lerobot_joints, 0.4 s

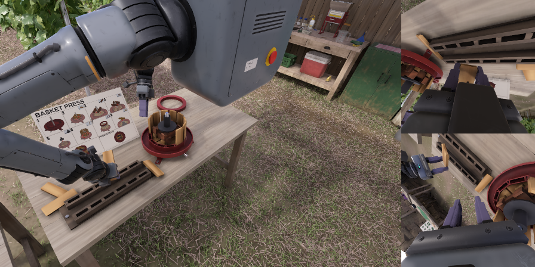R joints 70 15 -98 81 -62 17 -70, 376 51 1057, -42 41 -81, 57 -58 -59, 32. L joints 41 70 -115 108 8 -16 -109, 278 293 903, 36 -35 -86, 48 86 -15, 39. Torso joints 656. Base. Camera -317 476 1610, 49 -60 -63, -73 -68 8
{"right_j1.pos": 70.4, "right_j2.pos": 14.9, "right_j3.pos": -97.9, "right_j4.pos": 80.9, "right_j5.pos": -62.1, "right_j6.pos": 17.5, "right_j7.pos": -69.7, "right_grip.pos": 34, "left_j1.pos": 41.3, "left_j2.pos": 69.6, "left_j3.pos": -115.0, "left_j4.pos": 107.9, "left_j5.pos": 7.9, "left_j6.pos": -16.5, "left_j7.pos": -108.8, "left_grip.pos": 41, "t1.pos": 656.5, "forward.pos": 0.0, "left.pos": 0.0, "turn_left.pos": 0.0}

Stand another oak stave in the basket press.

{"right_j1.pos": 70.3, "right_j2.pos": 15.1, "right_j3.pos": -97.9, "right_j4.pos": 81.2, "right_j5.pos": -61.9, "right_j6.pos": 17.2, "right_j7.pos": -69.8, "right_grip.pos": 36, "left_j1.pos": 36.7, "left_j2.pos": 59.5, "left_j3.pos": -115.0, "left_j4.pos": 109.4, "left_j5.pos": 25.1, "left_j6.pos": -18.2, "left_j7.pos": -125.9, "left_grip.pos": 0, "t1.pos": 655.6, "forward.pos": 0.0, "left.pos": 0.0, "turn_left.pos": 0.0}
